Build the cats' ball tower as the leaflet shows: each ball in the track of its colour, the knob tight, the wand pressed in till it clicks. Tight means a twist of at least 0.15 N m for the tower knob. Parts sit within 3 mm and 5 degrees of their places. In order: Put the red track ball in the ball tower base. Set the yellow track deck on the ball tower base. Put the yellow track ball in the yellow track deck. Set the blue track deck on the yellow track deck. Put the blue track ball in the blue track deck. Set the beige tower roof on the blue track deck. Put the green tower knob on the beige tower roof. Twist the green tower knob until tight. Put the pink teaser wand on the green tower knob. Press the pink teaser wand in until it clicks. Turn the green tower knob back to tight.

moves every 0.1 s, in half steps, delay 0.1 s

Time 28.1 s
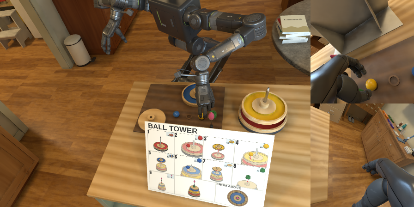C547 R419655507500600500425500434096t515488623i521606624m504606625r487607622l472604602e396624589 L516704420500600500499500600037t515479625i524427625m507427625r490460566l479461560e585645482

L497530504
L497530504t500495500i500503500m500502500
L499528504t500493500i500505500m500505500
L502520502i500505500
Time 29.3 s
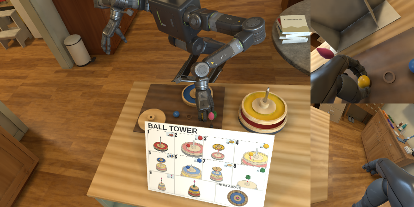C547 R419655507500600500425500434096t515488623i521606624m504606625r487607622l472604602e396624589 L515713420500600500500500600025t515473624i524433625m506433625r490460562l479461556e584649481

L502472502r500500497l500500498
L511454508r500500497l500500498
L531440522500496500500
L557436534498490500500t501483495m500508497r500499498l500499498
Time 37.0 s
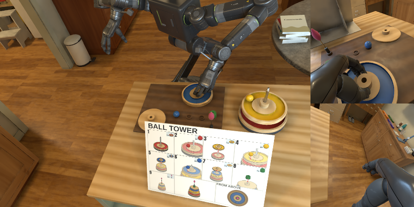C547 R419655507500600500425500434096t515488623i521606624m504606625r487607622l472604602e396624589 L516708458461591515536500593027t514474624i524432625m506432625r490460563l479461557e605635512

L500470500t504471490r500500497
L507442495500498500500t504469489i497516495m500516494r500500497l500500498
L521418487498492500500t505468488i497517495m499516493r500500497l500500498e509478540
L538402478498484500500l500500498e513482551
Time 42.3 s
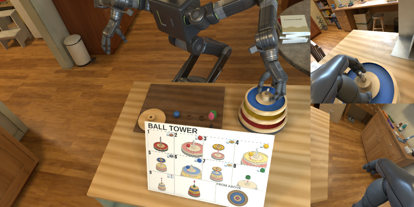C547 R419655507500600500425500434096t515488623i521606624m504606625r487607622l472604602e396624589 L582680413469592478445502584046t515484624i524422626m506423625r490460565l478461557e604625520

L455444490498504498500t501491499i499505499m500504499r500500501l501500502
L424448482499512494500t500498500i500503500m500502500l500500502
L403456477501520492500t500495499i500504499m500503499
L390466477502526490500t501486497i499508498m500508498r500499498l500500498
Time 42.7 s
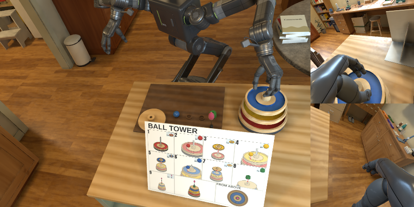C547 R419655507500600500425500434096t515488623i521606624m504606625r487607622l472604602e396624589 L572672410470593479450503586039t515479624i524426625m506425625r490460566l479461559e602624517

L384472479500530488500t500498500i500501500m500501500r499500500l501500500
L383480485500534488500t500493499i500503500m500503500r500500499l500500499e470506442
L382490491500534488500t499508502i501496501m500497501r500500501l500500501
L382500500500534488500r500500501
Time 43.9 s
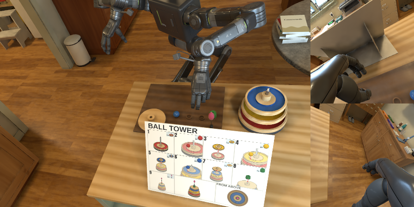C547 R419655507500600500425500434096t515488623i521606624m504606625r487607622l472604602e396624589 L504682414489599497519505598037t515479625i524427625m506427625r490460566l479461559e581632483

L420570549500534490500
L428572550502532490500
L439568548502530490500
L452558542499524492500
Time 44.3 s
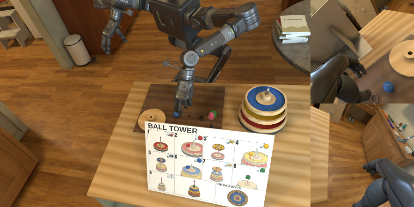C547 R419655507500600500425500434096t515488623i521606624m504606625r487607622l472604602e396624589 L490697424497600500540501592037t515479625i524427625m506427625r490460566l479461559e571629478

L466542533499518494500
L480524521500512498500
L492508511
L499500506500502500500
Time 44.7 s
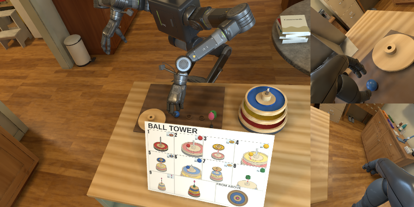C547 R419655507500600500425500434096t515488623i521606624m504606625r487607622l472604602e396624589 L485704428500600500549500587037t515479625i524427625m506427625r490460566l479461559e567628476

hold
hold
L502510502
L502522502
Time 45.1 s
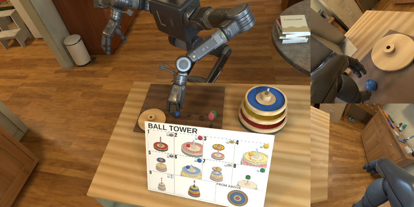C547 R419655507500600500425500434096t515488623i521606624m504606625r487607622l472604602e396624589 L485704428500600500549500587037t515479625i524427625m506427625r490460566l479461559e567628476

L504532503
L502530502t500496500i500502500m500502500
L502526502t500494500i500504500m500504500
L499520504t500494499i500504500
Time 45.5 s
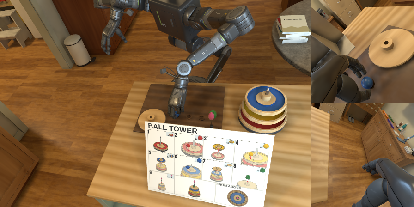C547 R419655507500600500425500434096t515488623i521606624m504606625r487607622l472604602e396624589 L486711428500600500549500587031t515476625i524429625m506429625r490460566l479461559e566630475

L499512504t500495499i500504500m500504500
L500506502t500501500i500504500m500504500
Lt500498500i499501500m500501500
L502500502t501490498i499503499m500502499r500500498l500500498
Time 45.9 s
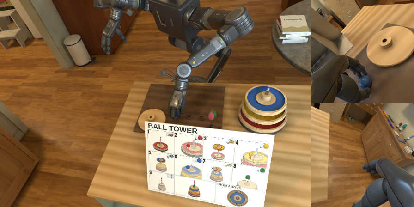C547 R419655507500600500425500434096t515488623i521606624m504606625r487607622l472604602e396624589 L485713428500600500549500587028t515475624i524432625m506432625r490460566l479461559e565631474

Lt502483495i499506498m500505498r500500497l501500497
Lt502483495i499507498m500506498r500500497
Lt501484496i499508498m500507498r500500497l501499497
L502488502i499509498r500500497
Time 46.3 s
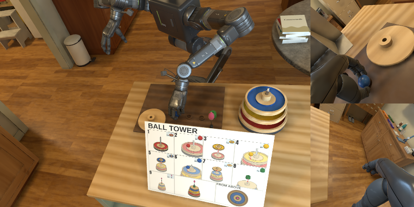C547 R419655507500600500425500434096t515488623i521606624m504606625r487607622l472604602e396624589 L486713428500600500549500587025t515472624i524432625m506432625r490460562l479461556e565631474

L506472503r500500497l500500498
L521460508500498500500r500500497l500500498
L542456514500496500500
L558458518500492500500m500508497r500499498l500499498e574548527
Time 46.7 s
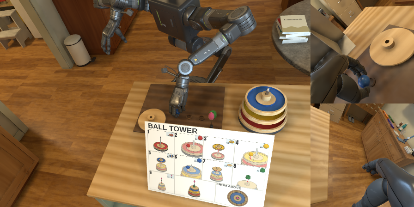C547 R419655507500600500425500434096t515488623i521606624m504606625r487607622l472604602e396624589 L490707429500600500547500588025t515472624i524432625m506432625r490460559l479460553e572632477

L561460521500490500500e567534532
L559462521500488500500e546488539
L562462519500484498500r500499499l500499499e532446546
L576458519500478498500e530426560
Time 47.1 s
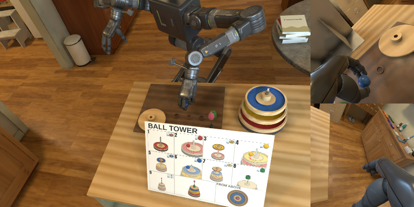C547 R419655507500600500425500434096t515488623i521606624m504606625r487607622l472604602e396624589 L500701432499600500541501591025t515472624i524432625m506432625r490459558l478459552e582636482

L594452521500474498500
L606448521500470498500m500507498r499499499
L608448519500470498500
L609450517500470498500
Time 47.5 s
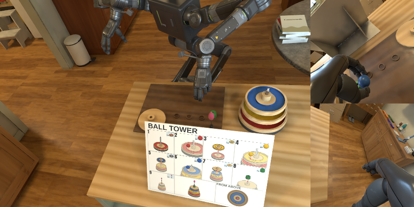C547 R419655507500600500425500434096t515488623i521606624m504606625r487607622l472604602e396624589 L521691436500600500522500598025t515472624i524432625m506432625r490458556l478458551e590617501

L609452513500470500500
L610452511500468500500
L610454507500468498500e536502571
L611454501500470498500e542526560
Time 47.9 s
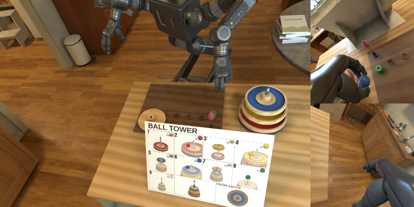C547 R419655507500600500425500434096t515488623i521606624m504606625r487607622l472604602e396624589 L543681438499600499500501600025t515472624i524432625m506432625r490458556l478458551e596612519

L611460495500470498500e543542546
L614462490500470498500e536544535
L611466483500470498500e528538523
L610470473500470498500e514520511
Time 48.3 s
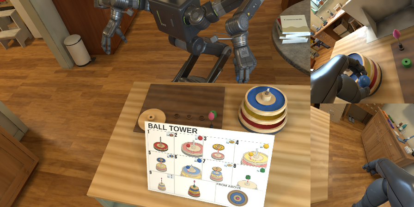C547 R419654507500600500425500434096t515488623i521606624m504606625r487607622l472604602e396624589 L566674436499600499479500598025t515472624i524432625m506432625r490458556l478458551e604620527

L608478462500468498500
L598484452500470498500
L587494444500472498500
L566500447500478498500
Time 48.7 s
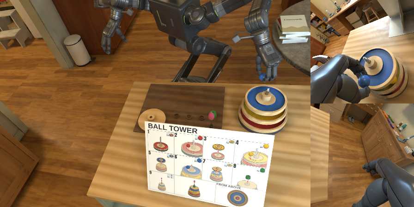C547 R419655507500600500425500434096t515488623i521606624m504606625r487607622l472604602e396624589 L586671427500600500460500592025t515472624i524432625m506432625r490458556l478458551e603621524

L544502457498484498500
L521500473498490500500
L506498489
hold
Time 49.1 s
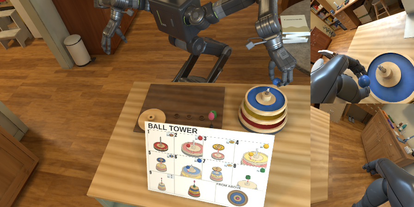C547 R419655507500600500425500434096t515488623i521606624m504606625r487607622l472604602e396624589 L592672421499600500452500588025t515472624i524432625m506432625r490458556l478458551e602622519

hold
L497514504
L497532504
L497546504
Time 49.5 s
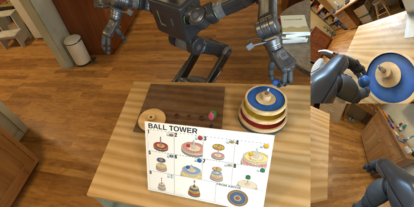C547 R419655507500600500425500434096t515488623i521606624m504606625r487607622l472604602e396624589 L592675421500600500453500588025t515472624i524432625m506432625r490458556l478458551e603623519

L497548504500500498500
L497540504
L498528502t502488497i499506499m500506498
L500514502t501496499i500502499m500502499
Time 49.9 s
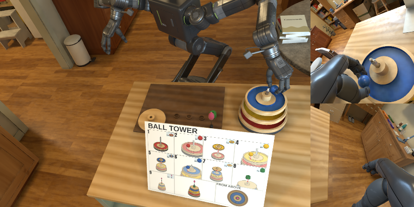C547 R419655507500600500425500434096t515488623i521606624m504606625r487607622l472604602e396624589 L592684421500600500453500588025t515472624i524432625m506432625r490458556l478458551e603624518

L500506502t500501500i500499500m500499500
Lt499501500i500499500
Lt500501500i500498500m500498500
Lt500502500i500498500m500497500
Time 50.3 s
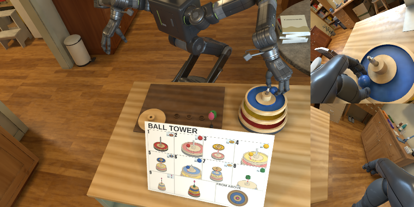C547 R419655507500600500425500434096t515488623i521606624m504606625r487607622l472604602e396624589 L592685421501600500453500588029t515474624i525430625m506431625r490458556l478458551e603624518

Lt500504500i500496500m500496500
Lt500505500i500497500r500501502l500501501
Li500499500m500499500l501502502
Lt500503500
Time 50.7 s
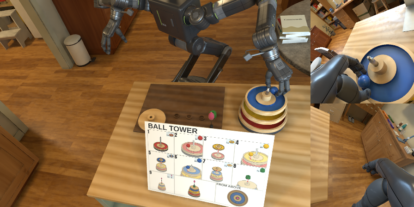C547 R419655507500600500425500434096t515488623i521606624m504606625r487607622l472604602e396624589 L592685421500600500453500588036t515478624i525427625m506427625r490459558l478459552e603624518

Lt499503500r500500502l500500502
Ll500500501
Ll500500501
hold
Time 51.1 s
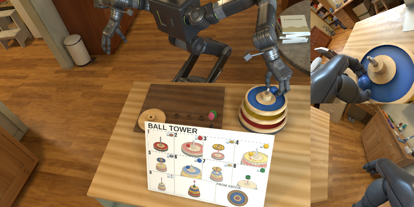C547 R419655507500600500425500434096t515488623i521606624m504606625r487607622l472604602e396624589 L592685421500600500453500588037t515479624i525427625m506427625r490459560l478460554e603624518

hold
L500478502
L498456502t499505500i499498500m500498500r500500502l501500502
L493424505498504500500t499503500l501501502
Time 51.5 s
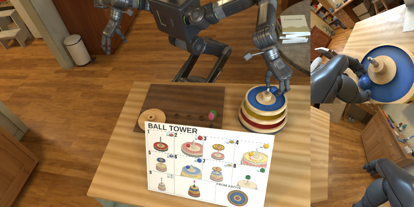C547 R419655507500600500425500434096t515488623i521606624m504606625r487607622l472604602e396624589 L592681421501600500453500588040t515481624i524427625m506427625r490459560l478460555e603623519

L484410509500508500500t500501500r500500503l501501503
L459408515500514500500i500499500
L429426520500522500500r500500502l500500502
L400460525500530500500r500500502l500500502
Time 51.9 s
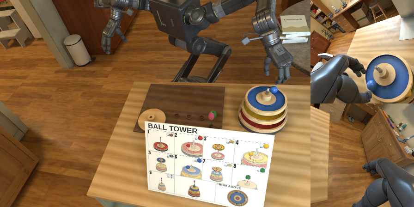C547 R419655507500600500425500434096t515488623i521606624m504606625r487607622l472604602e396624589 L587666423501600500459500591042t514482624i524425625m506425625r490459563l479461558e602621520

L388494525500536500500
L382518522500538500500
L383530520500538502500r500501501
L385536516502538502500
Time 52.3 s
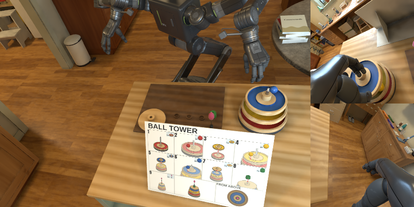C547 R419655507500600500425500434096t515488623i521606624m504606625r487607622l472604602e396624589 L565666427501600499482501598043t515482624i524425625m506425625r490459565l478461559e602620520

L386540514502538502500
L388540511500538500500
L386542510500538500500
L387542508500538502500
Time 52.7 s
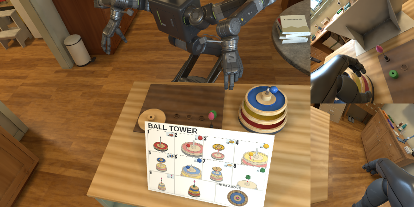C547 R419655507500600500425500434096t515488623i521606624m504606625r487607622l472604602e396624589 L542674429501600500508500600043t515482624i524425625m506425625r490460566l479461559e600624512

L387542506500538502500
L388540504500538502500
L386540504500538500500
L386540502500538500500
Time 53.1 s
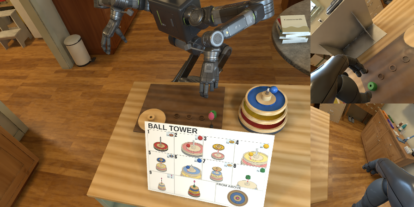C547 R419655507500600500425500434096t515488623i521606624m504606625r487607622l472604602e396624589 L517684430501600500537500593043t515482624i524425625m506425625r490460566l479461559e593635494

L386540500500538502500
L387538498500538502500
L387536498498536502500
L385536496498538502500
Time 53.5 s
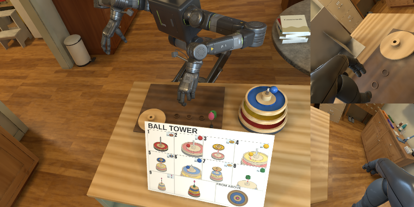C547 R419655507500600500425500434096t515488623i521606624m504606625r487607622l472604602e396624589 L497691429500600500557500582043t515482624i524425625m506425625r490460566l479461559e585653481

L385532496500538500500
L383532496500538500500
L383530496498538500500
L391530495498536502500
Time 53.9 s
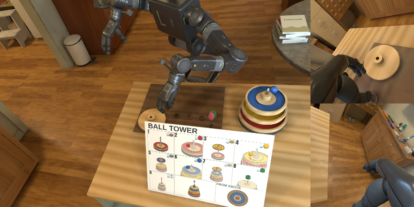C547 R419655507500600500425500434096t515488623i521606624m504606625r487607622l472604602e396624589 L474698428500600500577500564043t515482624i524425625m506425625r490460566l479461559e562679471

L403524495498532502500
L426518495500524502500
L448512497500516500500
L474506499498508500500
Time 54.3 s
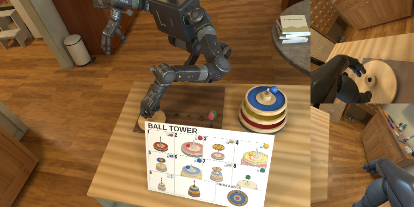C547 R419655507500600500425500434096t515488623i521606624m504606625r487607622l472604602e396624589 L455704426500600501588499547042t515482624i524425625m506425625r490460566l479461559e541685468

hold
hold
hold
hold
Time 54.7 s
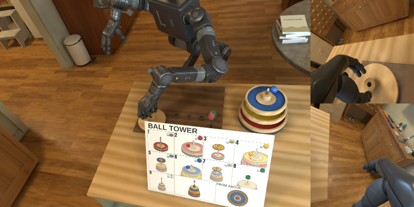C547 R419655507500600500425500434096t515488623i521606624m504606625r487607622l472604602e396624589 L454704426500600499589500545042t515482624i524425625m506425625r490460566l479461559e540685468

hold
L502496502
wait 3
L502508502
L504518503
L504526503
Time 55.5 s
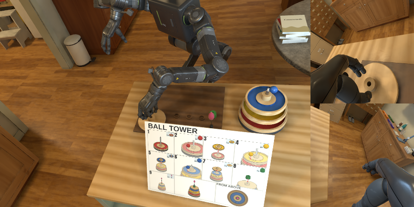C547 R419655507500600500425500434096t515488623i521606624m504606625r487607622l472604602e396624589 L454705426500600500589500546042t515482624i524425625m506425625r490460566l479461559e540685468

L504526503502500502500t500497500i500502500m500502500
L501524504t500495500i500505500m500505500
L502518502
L500510502t500496500i500505500m500505500
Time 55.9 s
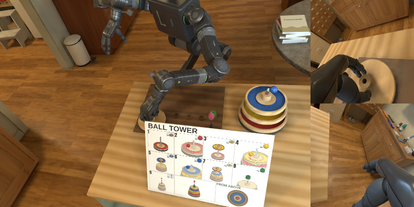C547 R419655507500600500425500434096t515488623i521606624m504606625r487607622l472604602e396624589 L455711426499600500589500546036t515479624i524428625m506428625r490460566l479461559e542688469

L500506502t500496500i500499500m500505500
Li500499500m500505500
Lt501500500i500501500m500501500
Lt501490498i499507499m500504498r500500499l500500499
Lt502479494i499512497m500509496r500500497l501500497
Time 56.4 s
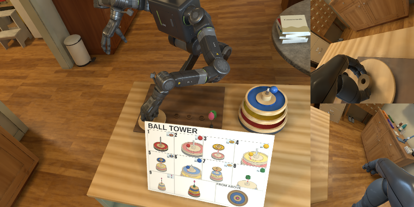C547 R419655507500600500425500434096t515488623i521606624m504606625r487607622l472604602e396624589 L455712426499600500589500546031t515477624i524429625m506432626r490460566l479461559e542688469

Lt503472491i498514496m499513495
L501490504t503474491r500500497l501499497
L506474503t503474491i498514496m499513495r500500497
L524456502498498500500l501499498
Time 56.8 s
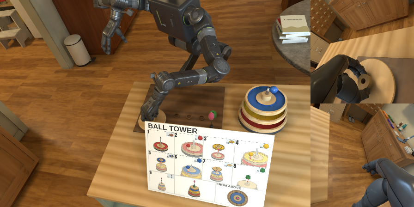C547 R419655507500600500425500434096t515488623i521606624m504606625r487607622l472604602e396624589 L455712426500600501589500545026t515474624i523432625m506433625r490460563l479461556e542688469

L550444503498496500500r500500497l500500498
L576438505498492500500e567464500
L593436504500484500500r500499497l500500498
L599436503500478500500
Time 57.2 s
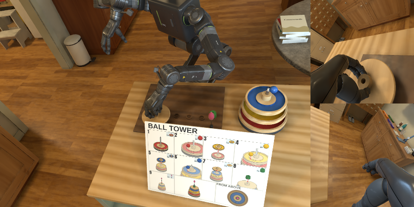C547 R419655507500600500425500434096t515488623i521606624m504606625r487607622l472604602e396624589 L466702427500600499587500549026t515474624i523432625m505433625r490460559l479460553e554681469

L601440504502476500500
L601442502502474500500r500499499l500499499
L604442500500472500500
L604444500500472500500
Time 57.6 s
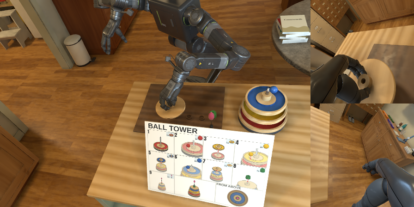C547 R419655507500600500425500434096t515488623i521606624m504606625r487607622l472604602e396624589 L486690426499600500577501563026t515474624i523432625m505433625r490459557l478460552e572670474

L606444500500472498500r500499499l500499499
L604444500500474498500e587348572
L604446498500474500500e567360579
L606448496500472500500
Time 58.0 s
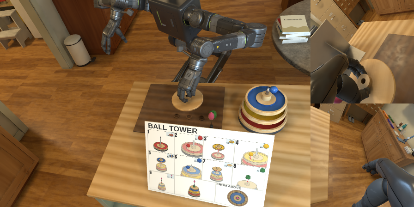C547 R419655507500600500425500434096t515488623i521606624m504606625r487607622l472604602e396624589 L506680426500600500564500577026t515474624i523432625m505433625r490458556l478458551e589643487

L609452495500472500500
L609454493500472500500
L611456493500472500500
L609458491500472498500t501475491r499499500
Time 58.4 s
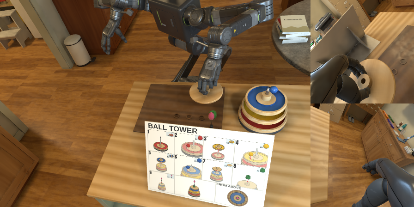C547 R419655507500600500425500434096t515488623i521606624m504606625r487607622l472604602e396624589 L528671424499600500548501588026t515474624i523432625m505433625r490458556l478458551e597631502

L609460491500474498500
L608464487500474498500
L610468485500472500500
L611476481500472500500
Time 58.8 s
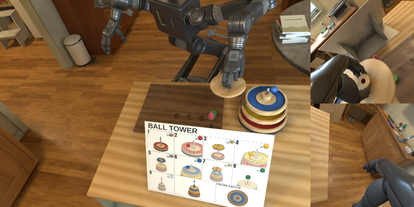C547 R419655507500600500425500434096t515488623i521606624m504606625r487607622l472604602e396624589 L550664422500600500531500595026t514474624i523432625m505433625r490457556l478458551e601627510

L612482477500472500500
L606490472500474498500
L595500470500476498500
L578508471500480498500
